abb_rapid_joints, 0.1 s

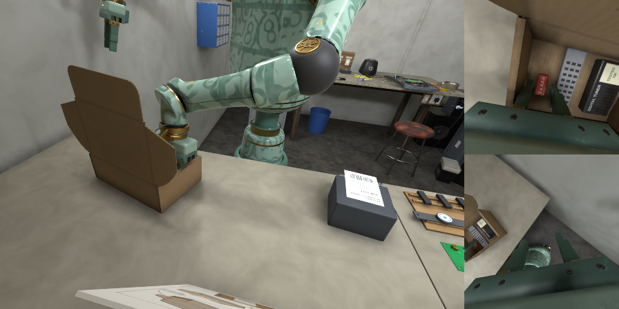R joints 98 45 -95 103 109 -95 82, 515 -213 292, 24 1 -97, 9 -100 1, 55. L joints 58 34 -86 85 77 -84 110, 474 200 31, 13 6 -99, 48 -88 1, 34. Torso joints 414. Base. Camera 609 679 414, -47 -71 -53, -85 52 6
T_ROB_R: MoveAbsJ [97.6,45.2,-94.9,102.6,109.3,-94.7,81.6], vmax, fine, tool0;
T_ROB_R: g_MoveTo 55.1;
T_ROB_L: MoveAbsJ [58.4,34.2,-85.7,85.5,77.2,-84.4,110.4], vmax, fine, tool0;
T_ROB_L: g_MoveTo 34.0;
Set_torso [414.4];
Set_base [0.0,0.0,0.0];

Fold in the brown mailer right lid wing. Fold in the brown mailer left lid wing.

T_ROB_L: MoveAbsJ [60.2,35.6,-85.3,89.0,79.8,-87.8,112.6], vmax, fine, tool0;
Set_base [0.0,0.1,0.0];
